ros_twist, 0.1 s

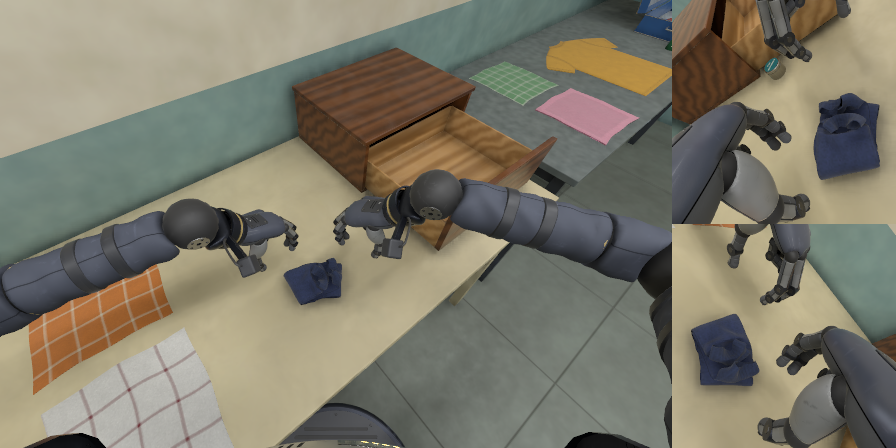R 466 -48 123, 0 0 -100, 52 86 0, 57, tips 15 11 125, 24 83 125, 6 82 126, -10 40 66, -21 39 59. L 455 124 103, 1 -1 -100, -73 68 -1, 57, tips 15 -11 124, 23 -83 125, 7 -83 125, -10 -40 66, -21 -39 60. Base. Head 0 53. Camera 125 0 641, 61 0 -79, 0 -100 0

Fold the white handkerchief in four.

right_twist: {linear: {x: -0.013, y: 0.073, z: -0.009}, angular: {x: -0.02, y: 0.01, z: -0.68}}
right_gripper: {position: 0.057}
right_thumb: {thumb_x: 0.000, thumb_y: 0.000, thumb_z: 0.000}
right_index: {index_x: 0.000, index_y: 0.000, index_z: 0.000}
right_middle: {middle_x: 0.000, middle_y: 0.000, middle_z: 0.000}
right_ring: {ring_x: 0.000, ring_y: 0.000, ring_z: 0.000}
right_little: {little_x: 0.000, little_y: 0.000, little_z: 0.000}
left_twist: {linear: {x: -0.001, y: 0.099, z: 0.009}, angular: {x: -0.01, y: 0.00, z: 0.51}}
left_gripper: {position: 0.058}
left_thumb: {thumb_x: 0.000, thumb_y: 0.000, thumb_z: 0.000}
left_index: {index_x: 0.000, index_y: 0.000, index_z: 0.000}
left_middle: {middle_x: 0.000, middle_y: 0.000, middle_z: 0.000}
left_ring: {ring_x: 0.000, ring_y: 0.000, ring_z: 0.000}
left_little: {little_x: 0.000, little_y: 0.000, little_z: 0.000}
cmd_vel: {linear: {x: 0.000, y: 0.000}, angular: {z: 0.00}}
head: {pan: 0.00, tilt: 0.00}
